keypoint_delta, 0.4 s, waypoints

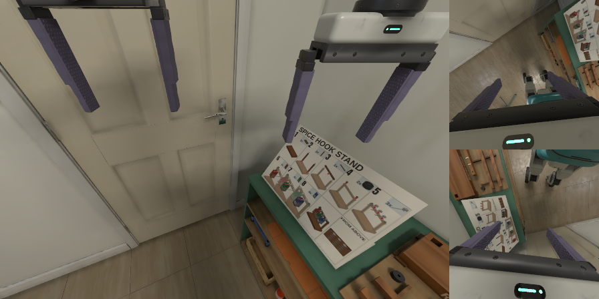R 184 155 244, 0 100 0, -100 0 -1, 128. L -153 102 256, 0 100 0, 100 0 1, 128. Base. Head -1 38. Camera 1382, 0 62 79, 100 0 0

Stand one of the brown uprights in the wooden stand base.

R500500502500501499500501499 L500500501 B540495368
